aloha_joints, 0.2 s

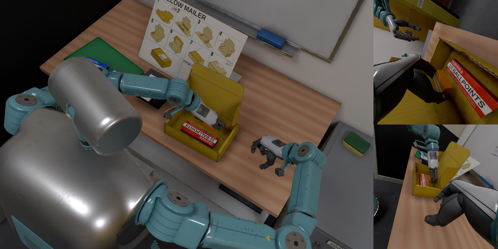R joints 61 65 -52 88 114 -68 -45, 497 -311 880, -15 21 -97, 52 85 11, 28, tips 15 17 124, 15 77 125, 7 43 74. L joints 72 10 -75 83 52 -52 -26, 556 -86 830, 44 2 -90, -3 100 0, 55, tips 14 -12 124, 21 -82 126, 4 -83 125. Torso joints 243. Base. Camera -170 -417 1991, 48 28 -83, 56 -82 4
[1.255, 0.173, -1.312, 1.448, 0.906, -0.902, -0.455, 0.58, 0.014, -0.012, 0.124, 0.021, -0.082, 0.126, 0.004, -0.083, 0.125, 1.057, 1.133, -0.901, 1.532, 1.987, -1.181, -0.793, 0.29, 0.015, 0.017, 0.124, 0.015, 0.077, 0.125, 0.007, 0.043, 0.074, 0.243, 0.000, 0.000, 0.000]

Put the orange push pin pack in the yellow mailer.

[1.240, 0.146, -1.318, 1.342, 0.936, -0.840, -0.534, 0.42, 0.014, -0.022, 0.123, 0.020, -0.075, 0.125, 0.004, -0.080, 0.125, 1.056, 1.133, -0.901, 1.532, 1.988, -1.181, -0.793, 0.29, 0.015, 0.017, 0.124, 0.016, 0.076, 0.125, 0.007, 0.043, 0.074, 0.243, 0.000, 0.000, 0.000]
